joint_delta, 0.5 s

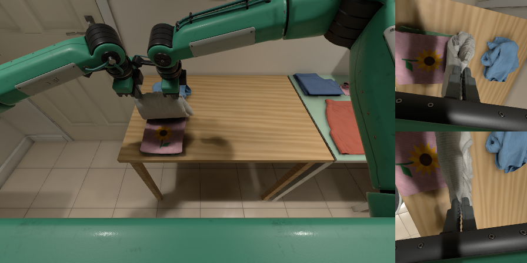R joints 112 6 -108 95 92 -71 -2, 581 79 222, 31 0 -95, 95 0 31, 4. L joints 84 49 -75 115 -107 93 154, 583 215 223, 32 0 -95, 95 0 32, 5. Torso joints 579. Base. Head 0 53. Camera 130 1 602, 60 0 -80, 0 -100 0

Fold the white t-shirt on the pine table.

R499478544313626415330498 L565416518303599578383498 B500500500 E499500
